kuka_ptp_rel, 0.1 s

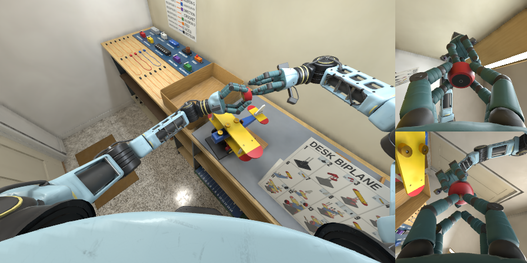R joints 83 47 -94 61 -12 84 48, 539 -163 359, -18 96 -24, -56 10 82, 6, tips 18 -11 131, 19 12 131, -19 7 130, -19 -6 130. L joints 38 8 -51 66 -23 49 -89, 518 -136 340, 10 -91 40, 40 40 82, 28, tips 19 21 130, 19 -23 130, -19 -23 131, -19 23 130. Torso joints 855. Base. Head 5 57. Camera 125 4 691, 54 4 -84, 8 -100 0

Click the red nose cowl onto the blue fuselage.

R: GRIP(12.4)
R: SET_thumb({thumb_x 0.0, thumb_y -2.5, thumb_z 0.1})
R: SET_index({index_x 0.0, index_y 2.7, index_z 0.2})
R: SET_middle({middle_x 0.0, middle_y 2.6, middle_z 0.2})
R: SET_ring({ring_x 0.0, ring_y -2.6, ring_z 0.2})
L: GRIP(13.1)
L: SET_thumb({thumb_x 0.0, thumb_y 4.9, thumb_z 3.5})
L: SET_index({index_x 0.5, index_y -5.5, index_z 6.5})
L: SET_middle({middle_x 0.5, middle_y -5.4, middle_z 7.0})
L: SET_ring({ring_x 0.5, ring_y 5.5, ring_z 6.5})
